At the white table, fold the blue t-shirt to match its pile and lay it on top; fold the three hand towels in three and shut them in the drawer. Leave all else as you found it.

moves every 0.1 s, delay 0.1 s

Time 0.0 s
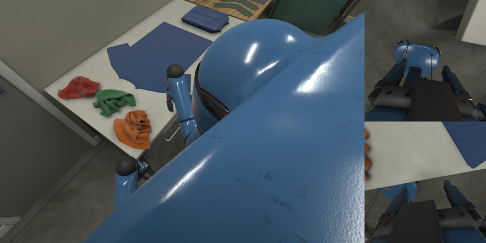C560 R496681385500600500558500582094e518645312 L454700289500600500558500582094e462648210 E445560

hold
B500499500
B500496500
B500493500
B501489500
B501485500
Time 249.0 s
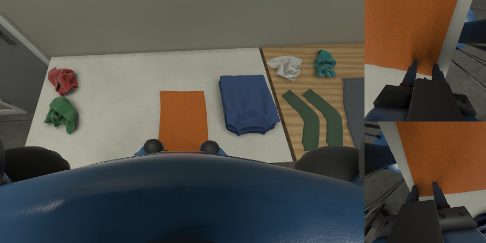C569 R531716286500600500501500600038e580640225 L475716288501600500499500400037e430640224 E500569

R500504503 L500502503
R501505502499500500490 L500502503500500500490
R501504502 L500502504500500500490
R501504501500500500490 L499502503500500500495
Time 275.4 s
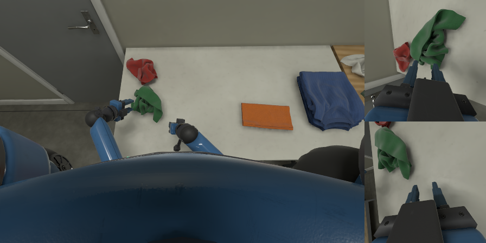C569 R492700328469582549594535502036e567646244 L435691354537568564477573436038e453647247 E500569

R489505505497511512500 L495505511503503498500
R490505505496511512500 L495506511503503498500
R490505505495511512500 L495506511503503498500
R490506505495511512500 L496506511502503498500
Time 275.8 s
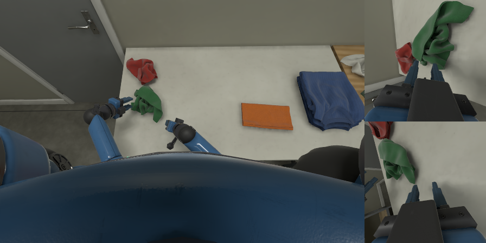C569 R487702330463578550585550483036e565647245 L433694359542563565476577440035e449647253 E500569

R490506505495511512500 L496506510502502498500
R490505505495511513500 L496506510502502498500
R491505504494510514500 L497507510502503499500
R492506504493510513497 L498507510502502499500
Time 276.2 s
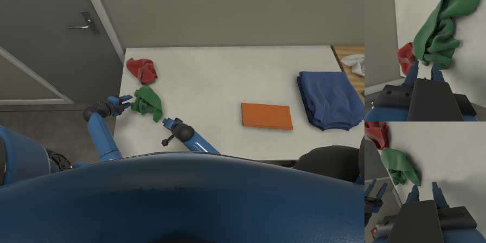C569 R482705332456575550569564465036e563647247 L431697364547560565476579444035e446647259 E500569

R493505504494509512500 L499507508501502499500
R493505504495508511500 L500506507
R495503503496506508500 L500504506500501500500
R497502502497504506500 L500504503500501500500
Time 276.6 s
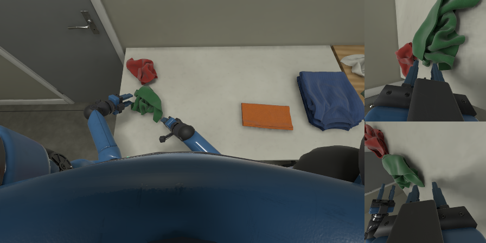C569 R480707334451571550553570452033e562647248 L431699367549559564476580445035e443646263 E500569

hold
hold
L500499500
hold
hold
